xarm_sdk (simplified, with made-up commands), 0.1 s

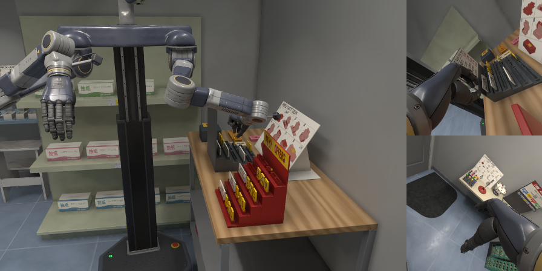R 532 -193 414, 0 0 -100, 100 0 0, 96, tips 15 -12 123, 21 106 124, 4 106 125, -13 107 122, -28 104 102. L 208 427 229, -39 -11 -91, 92 -3 -39, 13, tips 15 -33 125, 24 -61 125, 6 -61 125, -10 -40 66, -22 -39 59. Base. Camera 1415 -47 700, -91 24 -35, 25 97 1
right.set_servo_cartesian([531.8, -192.8, 414.3, -179.9, -0.1, 90.0])
right.set_gripper_position(850)
right.move_thumb(14.9, -12.0, 123.1)
right.move_index(21.1, 105.6, 124.2)
right.move_middle(3.9, 106.3, 125.3)
right.move_ring(-12.6, 106.7, 121.6)
right.move_little(-28.2, 104.4, 102.2)
left.set_servo_cartesian([207.7, 426.6, 229.5, -157.0, 6.6, 91.0])
left.set_gripper_position(112)
left.move_thumb(14.9, -33.4, 124.6)
left.move_index(24.0, -60.9, 125.3)
left.move_middle(6.0, -61.1, 125.1)
left.move_ring(-9.9, -40.1, 65.9)
left.move_little(-21.7, -39.1, 59.1)
base.move(0.0, 0.0, 0.0)

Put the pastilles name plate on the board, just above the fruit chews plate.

right.set_servo_cartesian([532.0, -192.6, 414.5, -179.9, 0.0, 90.0])
left.set_servo_cartesian([167.8, 432.0, 225.3, -155.6, 5.9, 104.6])
left.set_gripper_position(110)
left.move_thumb(15.0, -33.5, 124.6)
left.move_index(24.1, -61.4, 125.5)
left.move_middle(6.0, -61.1, 125.0)
left.move_ring(-9.9, -40.1, 66.1)
left.move_little(-21.2, -39.3, 58.9)
base.move(0.0, 0.1, 0.0)
